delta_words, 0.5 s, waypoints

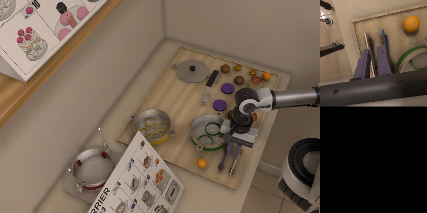R 193 1008 597, -12 96 -25, -90 0 43, 14. Base. Camera 1954, -4 78 63, 100 5 0

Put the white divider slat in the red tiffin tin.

R right 1 tipaway 0 B490503477
